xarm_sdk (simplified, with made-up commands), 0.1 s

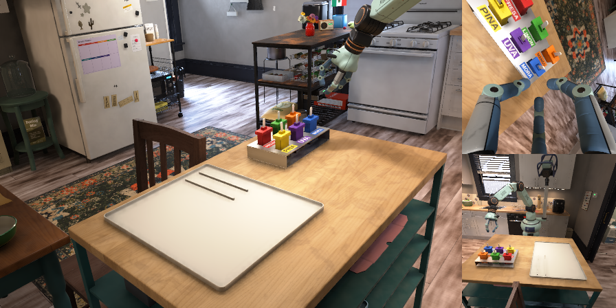R 628 -263 223, 51 1 -86, 44 -86 26, 33, tips 0 -25 147, 21 12 146, -21 12 147. Base. Camera -31 920 574, 63 -66 -40, -74 -67 -6
arm.set_servo_cartesian([627.6, -263.3, 222.8, 163.2, -26.4, 35.0])
arm.set_gripper_position(197)
arm.move_thumb(0.0, -25.1, 146.8)
arm.move_index(20.5, 11.8, 146.4)
arm.move_middle(-21.3, 12.2, 146.8)
base.move(0.0, 0.0, 0.0)

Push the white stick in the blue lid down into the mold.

arm.set_servo_cartesian([615.9, -263.8, 233.7, 163.4, -26.2, 35.0])
arm.set_gripper_position(515)
arm.move_thumb(0.0, -53.1, 146.8)
arm.move_index(45.5, 26.8, 146.4)
arm.move_middle(-46.3, 26.2, 146.8)
base.move(0.0, -0.1, 0.0)
